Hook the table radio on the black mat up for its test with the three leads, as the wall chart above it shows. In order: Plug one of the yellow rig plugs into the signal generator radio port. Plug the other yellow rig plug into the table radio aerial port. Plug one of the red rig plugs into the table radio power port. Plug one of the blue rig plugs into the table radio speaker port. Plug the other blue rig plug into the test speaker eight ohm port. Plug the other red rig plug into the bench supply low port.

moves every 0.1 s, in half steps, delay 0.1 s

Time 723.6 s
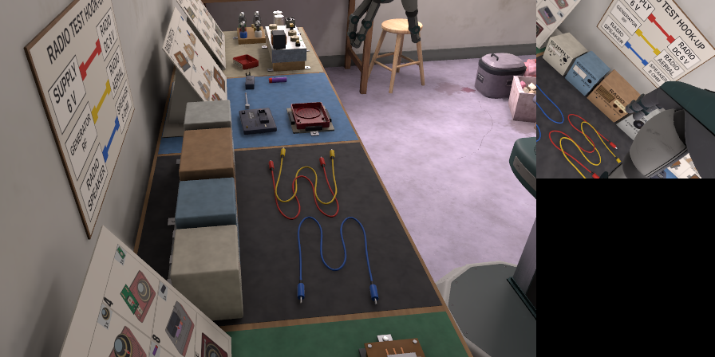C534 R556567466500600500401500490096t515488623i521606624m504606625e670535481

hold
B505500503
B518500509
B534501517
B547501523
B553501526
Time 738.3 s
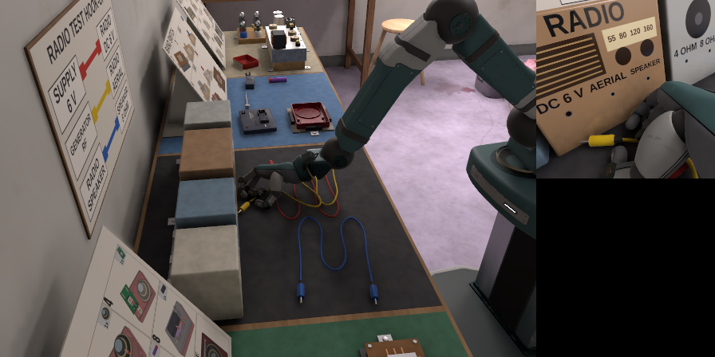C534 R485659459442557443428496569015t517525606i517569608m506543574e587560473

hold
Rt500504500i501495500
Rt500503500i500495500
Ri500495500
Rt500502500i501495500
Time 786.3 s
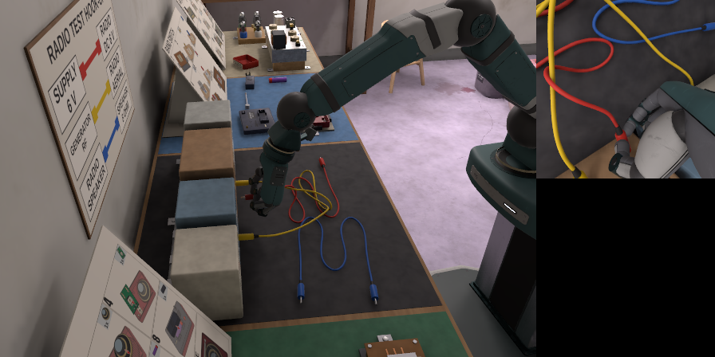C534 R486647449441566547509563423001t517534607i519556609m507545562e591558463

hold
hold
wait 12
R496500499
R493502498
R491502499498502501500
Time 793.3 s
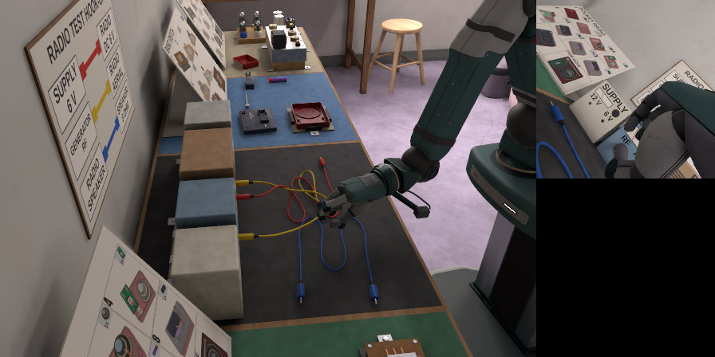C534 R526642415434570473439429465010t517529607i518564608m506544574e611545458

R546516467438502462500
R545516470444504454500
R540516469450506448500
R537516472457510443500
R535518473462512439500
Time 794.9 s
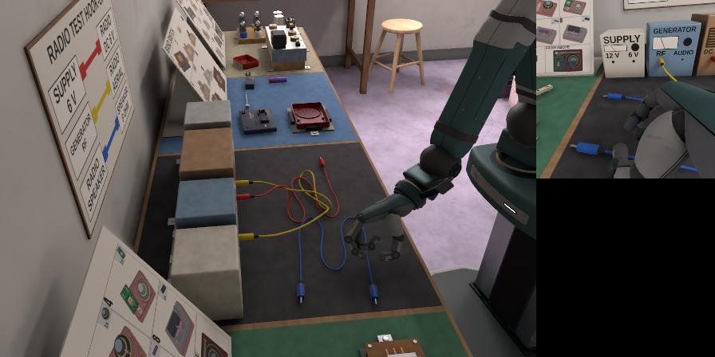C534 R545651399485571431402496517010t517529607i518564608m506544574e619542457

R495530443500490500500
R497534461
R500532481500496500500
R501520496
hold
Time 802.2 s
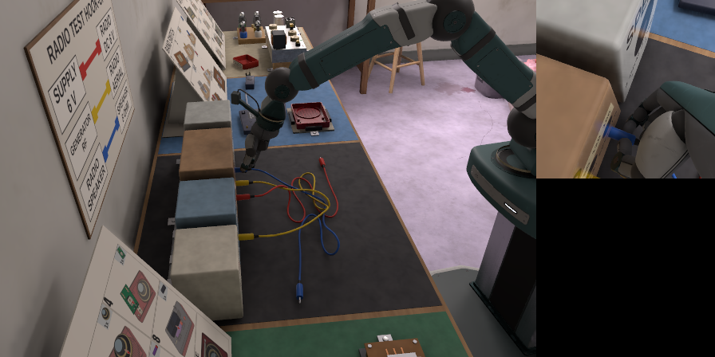C534 R481648474459571443499563578000t516536605i519556608m506545563e587560478

R501500502
R505502502500500500500
hold
Rt503520487i505481486
Ri505480486
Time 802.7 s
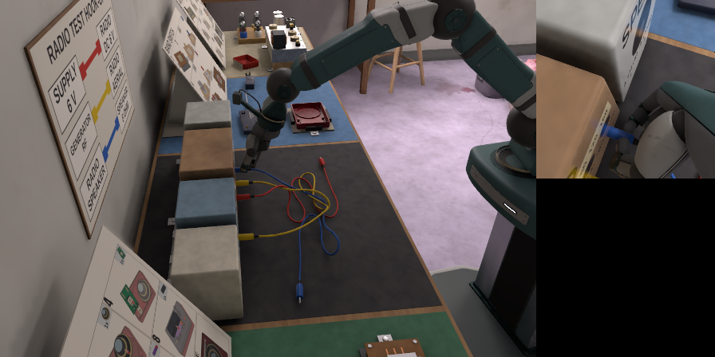C534 R481649474458571443499562578000t517536606i519556608m506545563e588559478

Rt503521486i505480485
Rt502517490i504484489
Rt500506497i501494497
R500500500t500499500i500501500
Rt500497500i500503500
R500500500t500495500i499505500
Rt500492500i499509499m500499505
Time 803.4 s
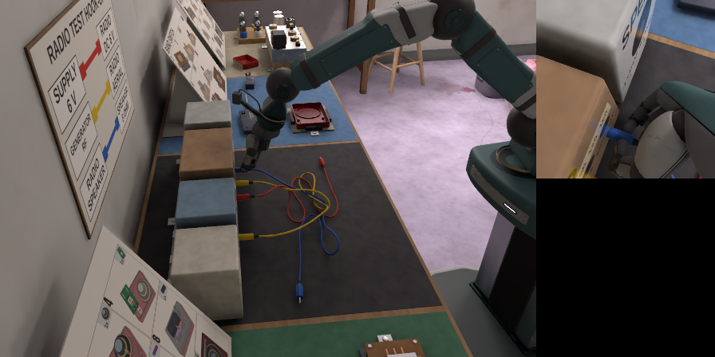C534 R481649474458571443499562578003t517533606i518558608m506545563e588560478

R501496502t500493500m500498507
R508480510500502500500t500498500i499504500m500499509
R520462514t501502500
R534442495505490507500t500503500i500499500m500501504
R547436465507478514500
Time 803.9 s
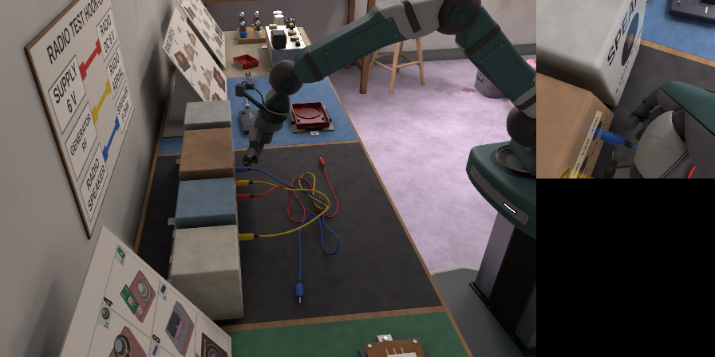C534 R484643476458571443499562578011t517528606i517566608m506543572e590557478

R550448430511464519500m500500502
R547466405513456525500
R542486390514452527500
R540494384514452529500
R537502381514452529500
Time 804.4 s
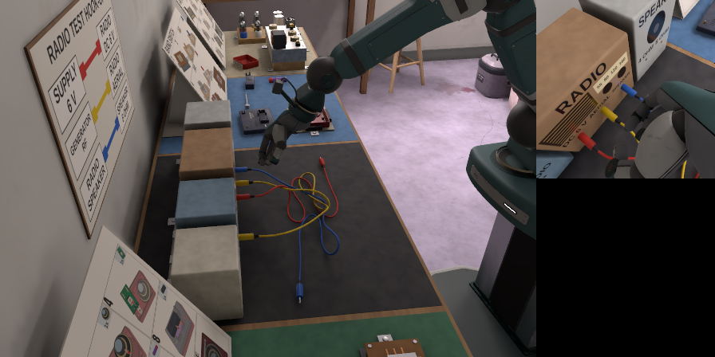C534 R496634455464569437459549577010t517529606i517565608m506543574e607546473

R535508380514452529500
R533514381515454531500
R532520379513454531500
R532528379513456531500
R531536381513456531500
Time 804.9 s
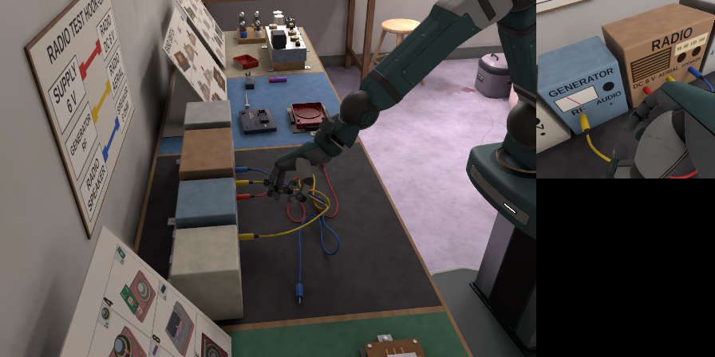C534 R505637426473569433420523556010t517529606i517565608m506543574e612543466

R526544393513460531500
R522550405512466528500
R517550433507476521500
R510544461504486511500
R504526482
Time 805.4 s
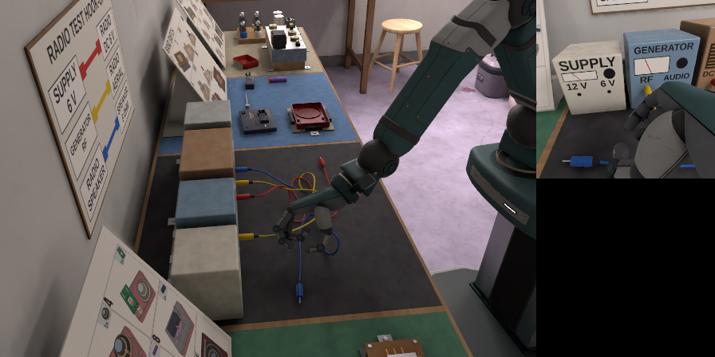C534 R510648404476571434405497531010t517529606i517565608m506543574e606548457

R501510491
hold
hold
R498508482500496500500
R496516459500494500500
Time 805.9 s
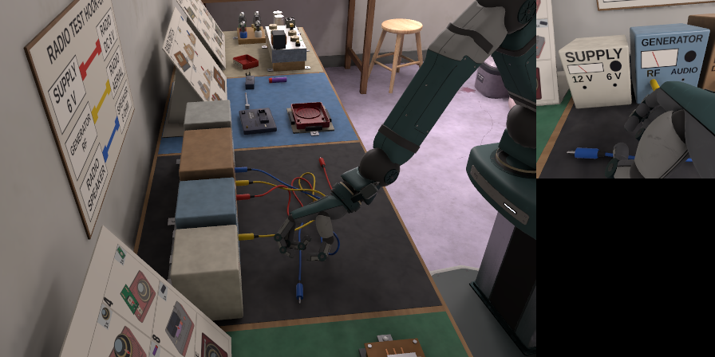C534 R511651401477571433404497529010t517529606i517565608m506543574e603551454

R495526444500492500500
R495532444500492500500
R498534463500494500500
R499532484
R501520497
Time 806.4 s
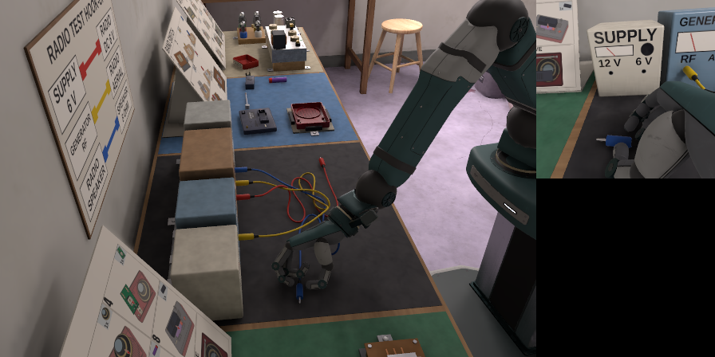C534 R510658390481571432403497524010t517529606i517565608m506543574e598556449

hold
hold
hold
Rt500504500i501495500
hold
hold
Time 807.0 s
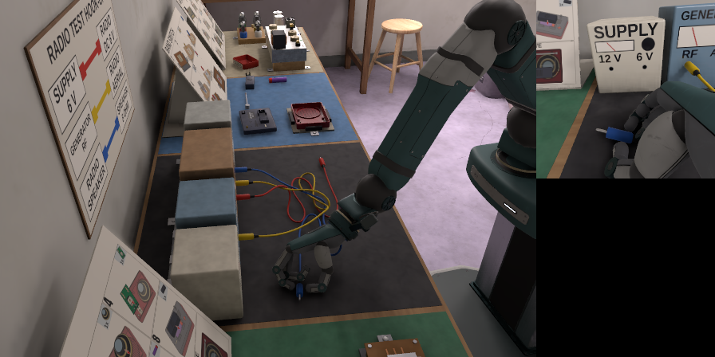C534 R510659390481571432403497524006t518532606i518562608m506543574e597557448

Ri500495500
Rt500502500i499500500
Rt500498500i500499500
Rt500504498i501494497m500500499
Rt501511494i503486493m500500497
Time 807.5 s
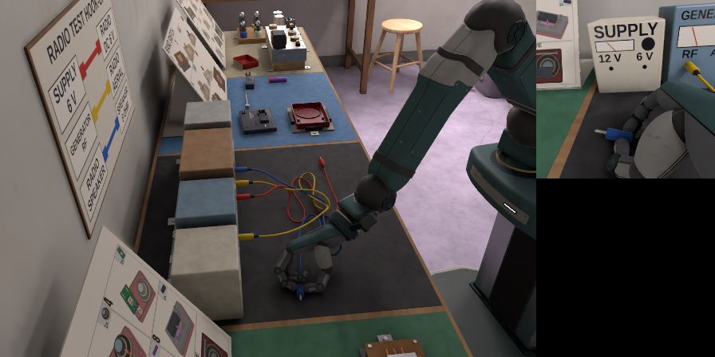C534 R510659390481571432403497524003t518533606i518560608m506543573e597557448

Rt502519489i504481487m500500497
Rt502521488i504480487m500500497
R499492503t502521487m500500497
R497474510500502500500m500500497
R494454532497506499500t502520488i504481488m500500497
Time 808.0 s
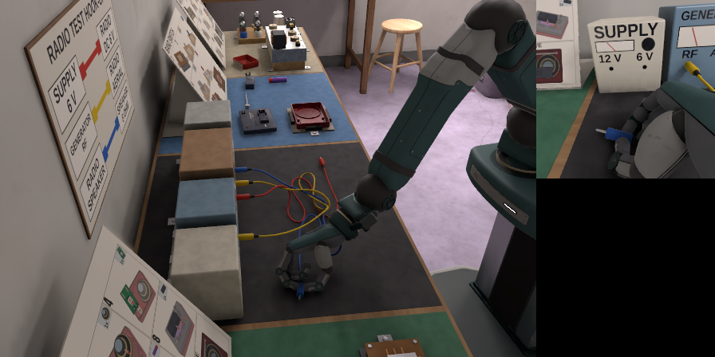C534 R510659391481571432403497524000t518536606i519556607m506543568e597557448

R489444561497514497500t502516490i504485490m500500497
R486448587497520491500t501512493i502488493m500500497
R480456602495526487500t501509494i502491494m500500497
R480466613494530483500t501511493i502488493
R481474615493530481500t502514491i499487491m500501498
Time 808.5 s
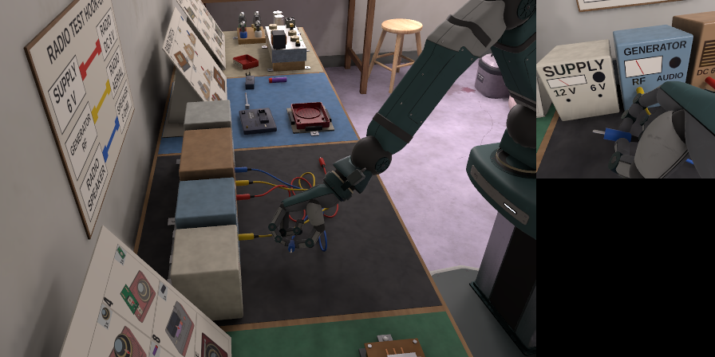C534 R506646410475570433408505539000t518535606i521556608m507543564e604549457

R481480617493532481500t502514492i502487492
R481486617493532481500m500502499
R480488619493532481500t502516491i503485491
R480490619493534479500t502518489i504484489
R480492619493534479500t502520487i504482487
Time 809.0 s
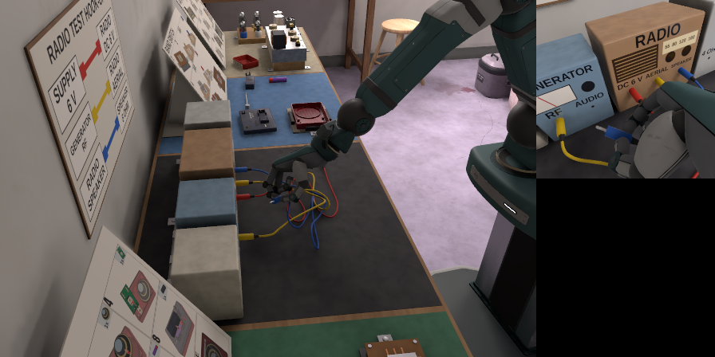C534 R501642439468571437425523563000t518536606i519556607m507545562e609545467

R482496619493534479500t502521486i504481486
R482498619493534479500
R484498618492534477500
R483500616492534477500
R483504616490534478500
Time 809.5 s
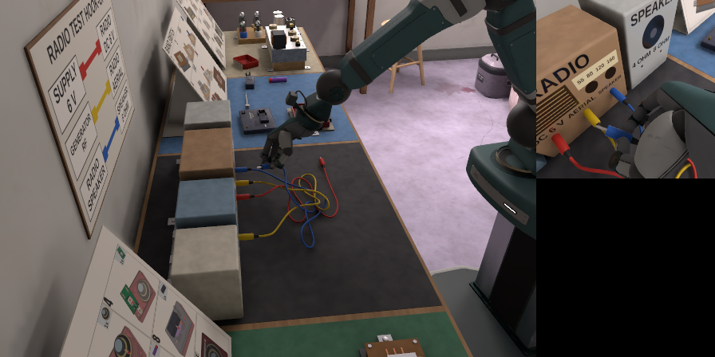C534 R497641468463572441454540579000t518536606i519556607m507545562e607545475

R483508616490534478500
R483508616490534478500
R481512610490534478500
R479516598490532478500
R478518577492524482500
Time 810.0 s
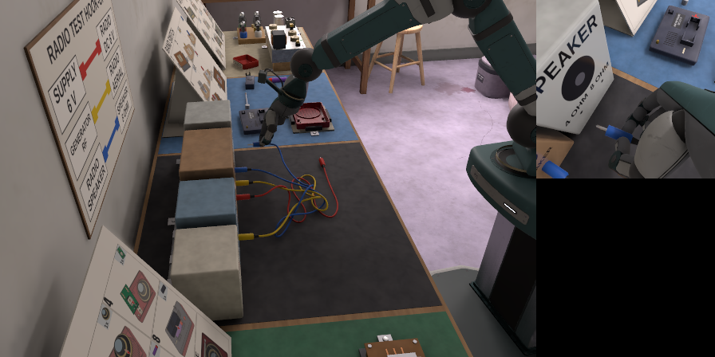C534 R492643496461575446488554583000t518536606i519556607m507545562e599551484

R478520552494516487500
R483516529498508494500
hold
Rt503519488i504482488
R500500500t502515491i503485491m500500499
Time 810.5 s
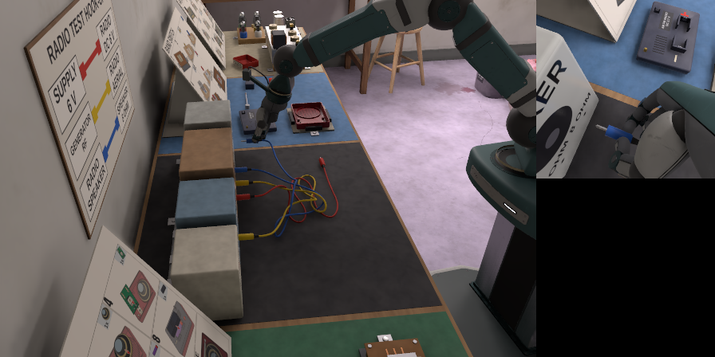C534 R488647506462576447501557582000t518536606i519556607m507545562e591558489

Rt501511494i502489494
Rt501509495i502491495
hold
R499502503m500500501
R490508508503498501500
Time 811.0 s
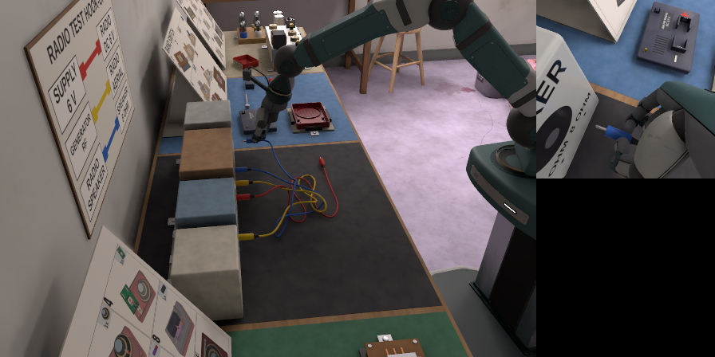C534 R488647506461576447501557582000t519535606i519556608m507545561e591558489

R483510512503496503500
R480508509
R480504503501498502500
R483502500
R487500500
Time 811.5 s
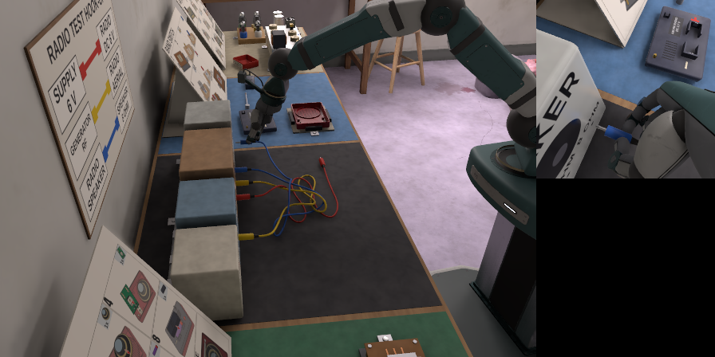C534 R484649507462576448498556583000t519535606i519556608m507545562e588561490

R491500499
R493498498
Ri501490494
R497498499t501513493i502488492
hold
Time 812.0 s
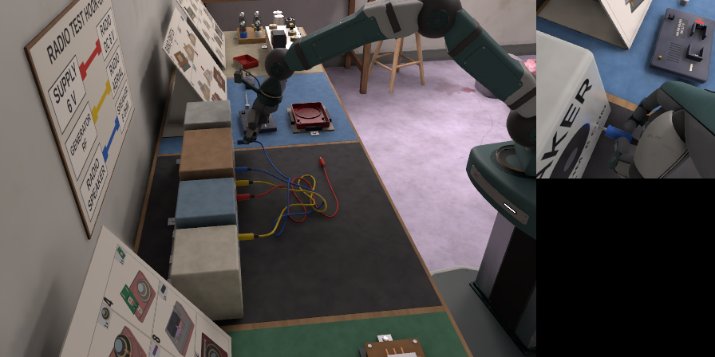C534 R482649507461576447498556583000t519535606i519556607m507545562e587563490

Ri503488493
R497500499500498500500t501516491i503485491
R493500498t502518489i504483489
R489500498t502520488i504482487
R486498496t503521487i505481486
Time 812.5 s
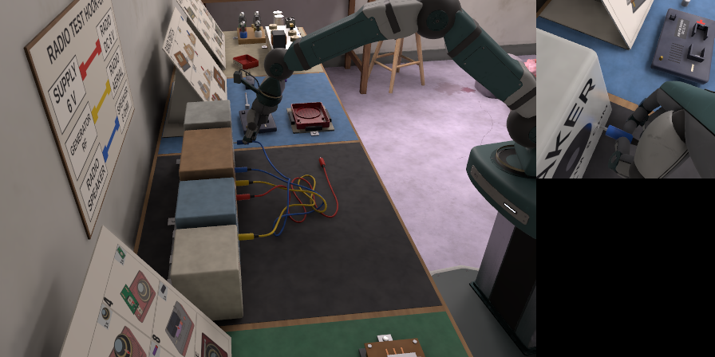C534 R481649507462576447498556583000t518536605i519556607m507545562e586563490

R486498496
R486498496500498500500
R484500497
R484500497
R485498499
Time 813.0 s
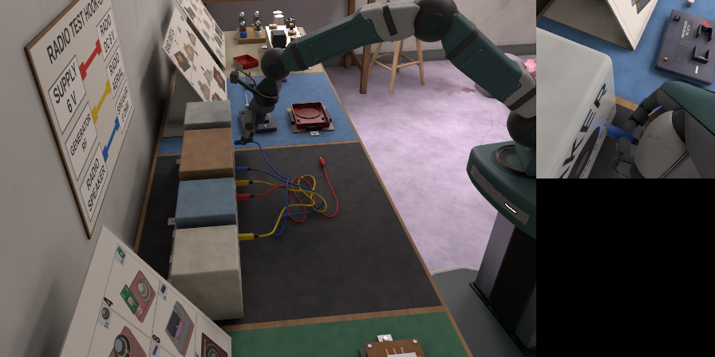C534 R479648507462576447498556583000t518536605i519556607m507545562e585565490

R487496498
hold
R486496496
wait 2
R493498498
R498500501
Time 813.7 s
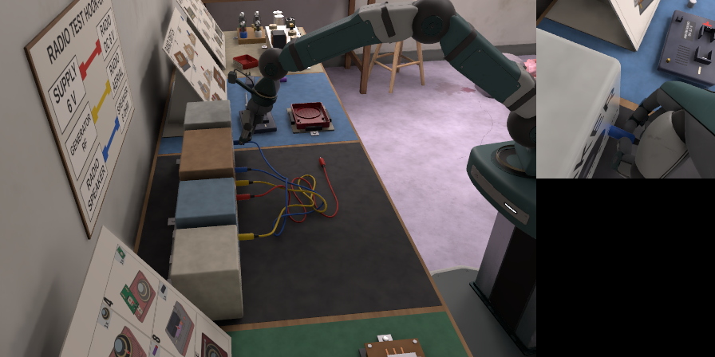C534 R479648507462576447498556582000t516537605i518557607m507545562e584566490

R501500502
R503500503
R503500501500500500500
R503500501
Rt502517490i504483489
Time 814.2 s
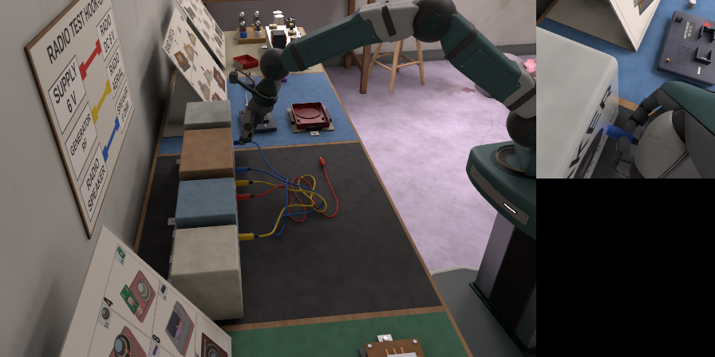C534 R479649507462576447497556583000t518537605i519556607m507545562e585565490

Rt501513492i503487492m500500499
Rt501508495i502491495
R501500502t500503499i500497499
R500500500t500499500i500501500m500500501
Rt500497500i499503500m500500501
Rt500496499i499505499
Rt500492502i499508500m500499505
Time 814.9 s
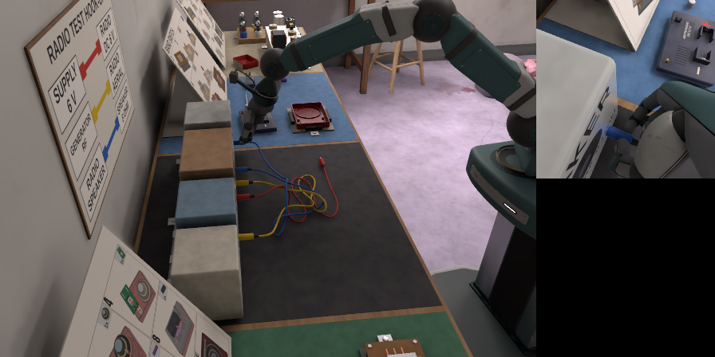C534 R479649507462576447498556583003t518533606i518559608m507545562e585565491

R501496502t499494501i499507500m500499506
R512482511500502500500t500498500i500504500m500500506
R524468519501502502500t500501499i500501500m500500506
R536464519510488516500t500501500m500500505
R543470515522472528500m500499505
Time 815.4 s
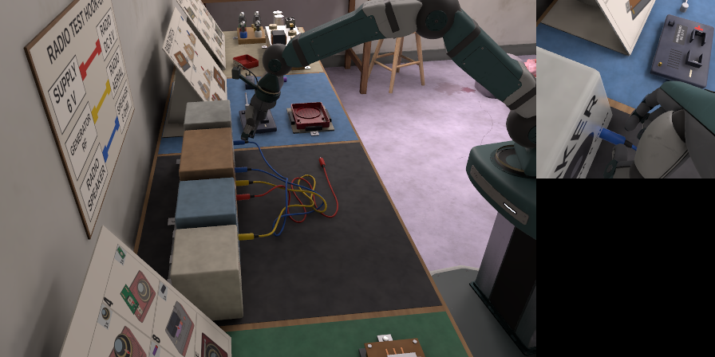C534 R481645509461576448498556583012t517528606i518566608m507545569e587562491

R547478507532462538500
R547486503540460541500
R548492498545460539500
R547494494549460538500
R545498491554462534500
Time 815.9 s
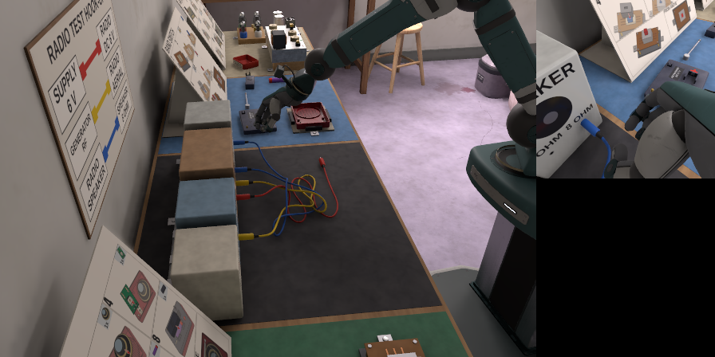C534 R494640511451577459454517587011t517528607i518566608m507544574e607547488

R545502489557464529500
R546504486559466524500
R545504484563466518500
R544506480565468509500
R543508479566468502500
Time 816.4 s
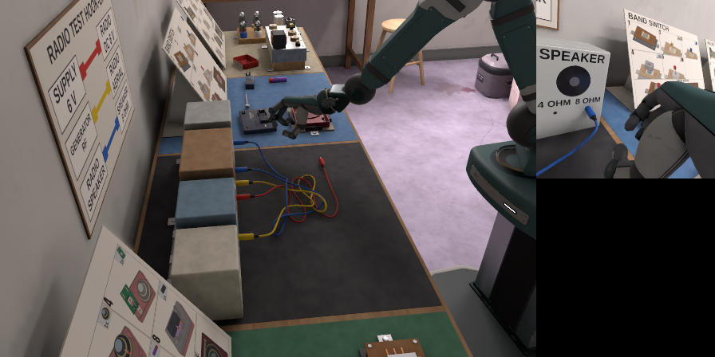C534 R506641509443581485431463562011t517528607i518566608m507544574e613543485

R545512478566470494500
R545512478563470487500
R541514477562468478500
R539516478560468471500
R535518479555466464500
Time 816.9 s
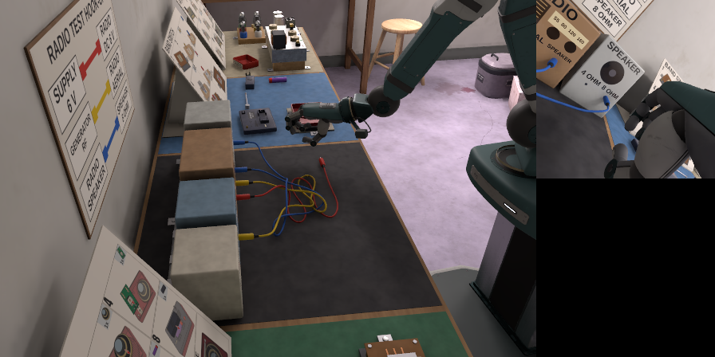C534 R517644505450585516417448518011t517528607i518566608m507544574e617541483

R533516480549466460500
R528516482542466458500
R521516486534468458500
R514518491524474466500
R509516495516482478500
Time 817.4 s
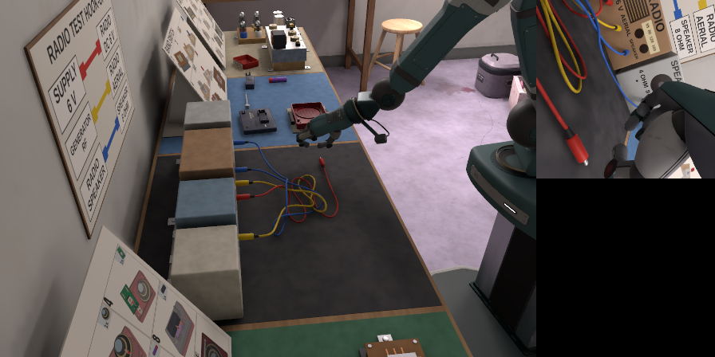C534 R526648502471587541405481473011t517528607i518566608m507544574e623539480

R503508497507492489500
hold
hold
hold
R508508493505494502500
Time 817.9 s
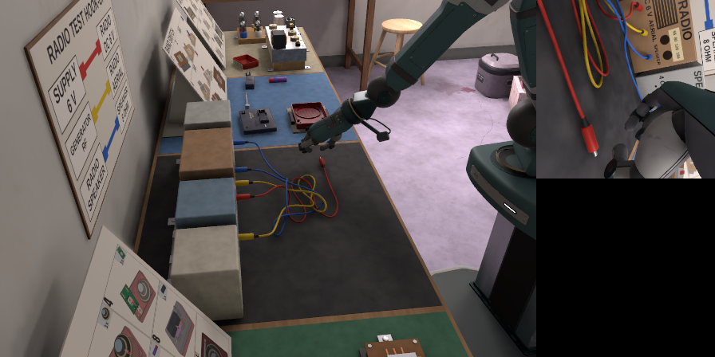C534 R527650502477586545407493465011t517528607i518566608m507544574e622539480

R517516488513488506500
R520528485518484509500
R520534485518484509500
R513536489511490507500
R505530496
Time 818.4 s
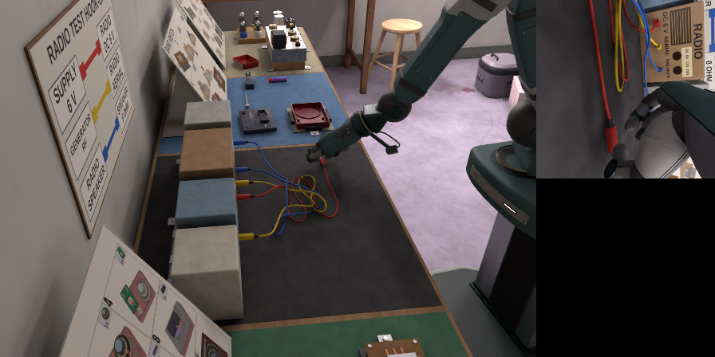C534 R531657499466579552412492454011t517528607i518566608m507544574e619540480

R500518500
R500506500
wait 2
Rt501504500i500495500
hold
Ri500495500
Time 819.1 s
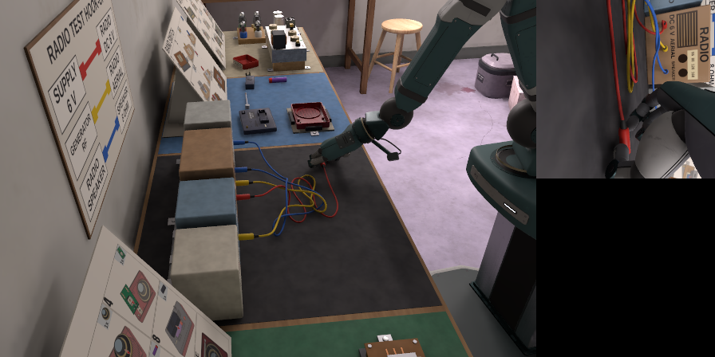C534 R531659499466578552412492453010t516529606i517565608m507544574e617541481

Rt501503500
hold
Rt501499500i500499499
Ri500498499m500500498
Rt501500499i500497499m500500497
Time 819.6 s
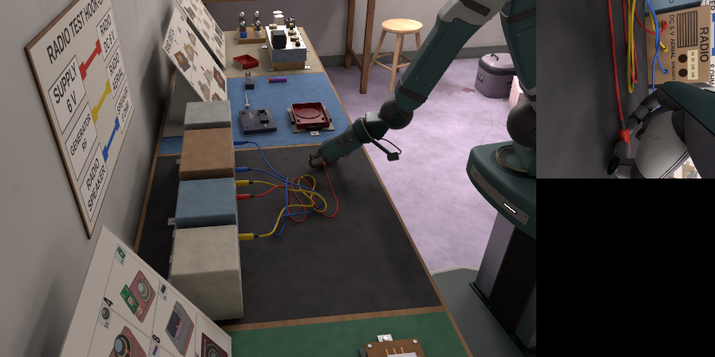C534 R531659499466578552412492453005t516532606i518561608m507544574e616541480

R500502500t501500500m500500497
Rm500500497
R500502500t501501500i500499500
hold
Rt502503499i501497499
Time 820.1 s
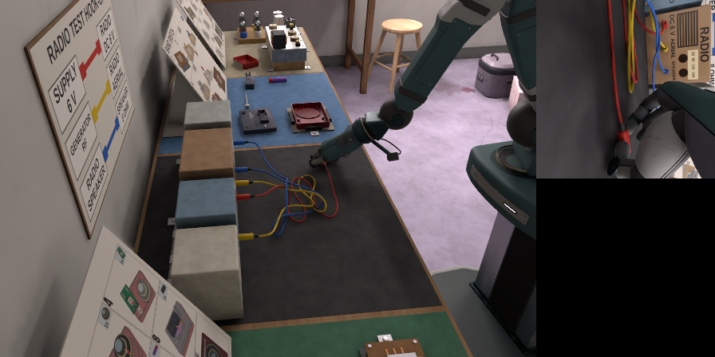C534 R531659499466578552412492454004t516532606i518558607m507544570e616541481

Rt503510496i502491495
R500504500t503517492i503484491m500500498
Rt504520489i504482488m500500497
Rt504520488m500500497
Rt504522487i504480487m500500497
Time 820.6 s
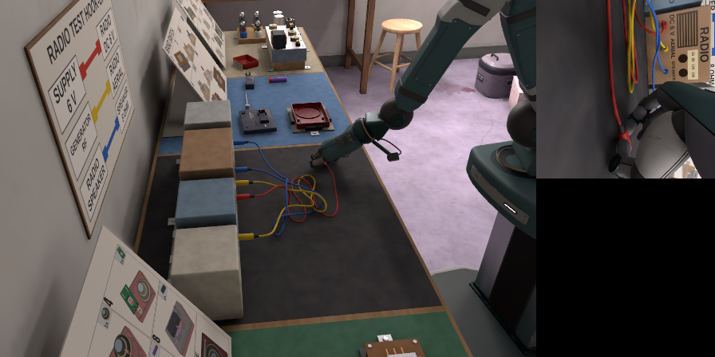C534 R531659498466578552412492454001t516534606i519557607m507544568e616541481

R497502499m500500497
R494484489500498500500
R490466476502492499500i505480486m500501498
R481454445506482498500t504521486i504481486
R473454416508472497500t503517489i503485489m500501498
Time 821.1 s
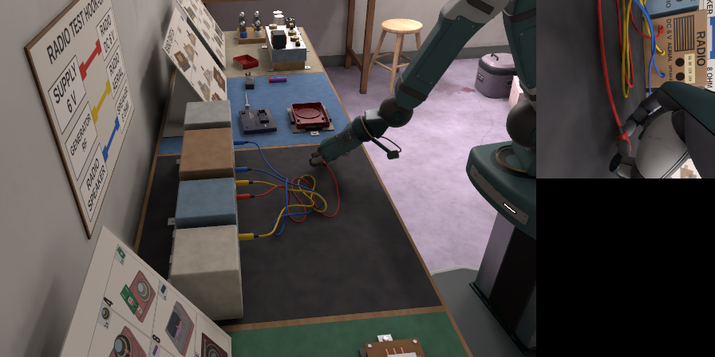C534 R530656496465578551413492451001t516534607i519556608m507544564e619540479

R466462397511466494500t503513492i503488492m500501498
R464470390512464492500
R464478383514462491500t503516490i503485490
R462482380514462491500t503518489i504484489m500500501
R464486379514462491500t503520487i504482487
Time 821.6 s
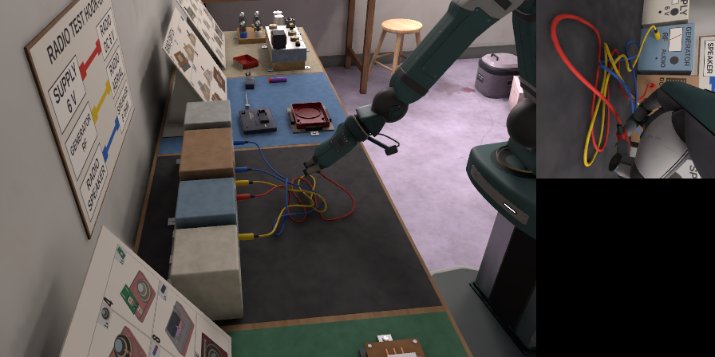C534 R521647472455576547430503428002t517534607i519556608m507545562e623539474

R466488378513464489500t504522485i505480485
R466492376514464487500
R466494376516464486500
R467496376517464488500
R468496378517466488500
